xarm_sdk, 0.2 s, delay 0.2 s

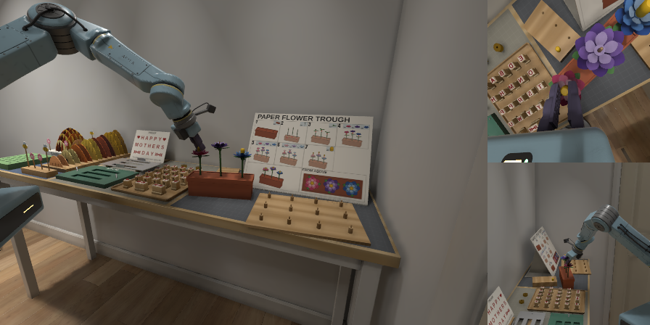R 645 158 945, 47 23 -85, 46 -89 1, 12. Camera 538 -556 1084, 33 91 -26, 94 -34 2
arm.set_servo_cartesian([645.4, 158.0, 945.1, 179.4, -31.8, 27.4])
arm.set_gripper_position(146)

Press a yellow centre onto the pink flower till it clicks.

arm.set_servo_cartesian([645.6, 157.8, 944.8, 179.3, -31.8, 27.5])
arm.set_gripper_position(323)
